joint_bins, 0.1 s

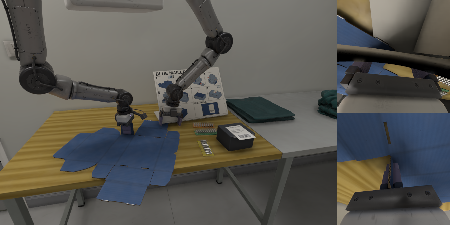R joints -12 12 -90 81 -13 -67 -135, -68 17 26, 0 4 -100, 75 -66 -3, 2. L joints 0 47 -101 95 -6 -42 -99, -45 252 21, -9 -11 -99, 34 93 -13, 94. Torso joints 648. Base. Camera 739 -236 480, -78 48 -40, 52 85 -1

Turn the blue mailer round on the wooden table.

128 129 128 129 128 128 128 0 128 129 128 128 127 129 128 255 128 128 128 128
